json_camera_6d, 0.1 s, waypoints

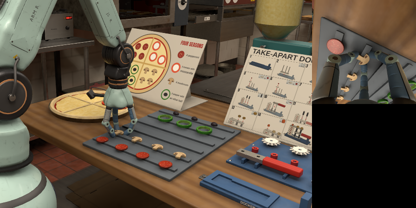R -121 86 1187, -3 94 33, 67 -23 71, 30, tips 0 -23 147, 18 11 147, -21 13 147. Base. Camera 500, 3 -94 -33
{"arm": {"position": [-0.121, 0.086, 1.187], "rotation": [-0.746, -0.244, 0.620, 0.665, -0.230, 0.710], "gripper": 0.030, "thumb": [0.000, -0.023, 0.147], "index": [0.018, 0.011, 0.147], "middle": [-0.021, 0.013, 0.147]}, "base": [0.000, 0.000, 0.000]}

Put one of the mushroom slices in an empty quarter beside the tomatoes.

{"arm": {"position": [-0.121, 0.088, 1.187], "rotation": [-0.746, -0.246, 0.619, 0.665, -0.231, 0.710], "gripper": 0.013, "thumb": [0.000, -0.014, 0.143], "index": [0.009, 0.005, 0.141], "middle": [-0.009, 0.006, 0.141]}, "base": [0.000, -0.001, 0.000]}
